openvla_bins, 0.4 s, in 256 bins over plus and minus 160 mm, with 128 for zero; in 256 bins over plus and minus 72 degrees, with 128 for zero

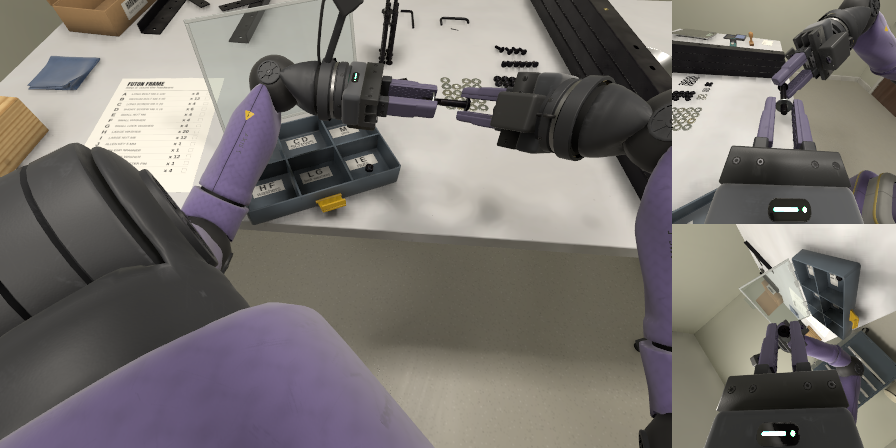R 154 -134 367, -53 -38 75, -10 91 39, 14. L 103 -143 374, 99 14 -9, -17 84 -52, 18. Camera 404, 0 -53 -85

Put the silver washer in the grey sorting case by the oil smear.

128 128 128 128 128 128 0 115 126 129 128 128 128 45
